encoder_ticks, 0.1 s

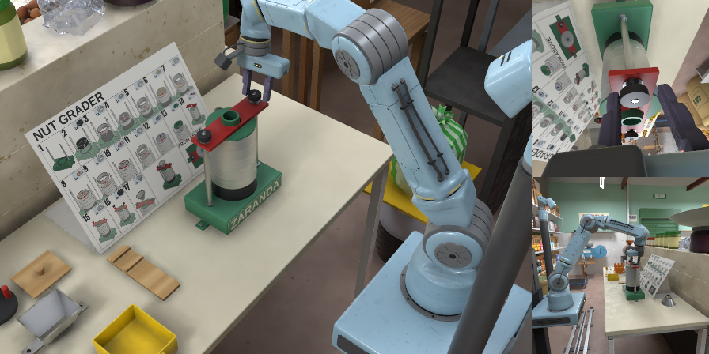R joints -18 27 -35 86 1 95 30, 570 2 259, -4 25 -97, -99 -17 -1, 38. Torso joints 503. Base. Camera -158 844 1091, 45 -55 -70, -78 -63 0
1839,2361,1648,3022,2057,3124,2388,38,503,0,0,2048

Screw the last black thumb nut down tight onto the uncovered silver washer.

1795,2357,1626,3028,2021,3077,2435,37,503,0,0,2048
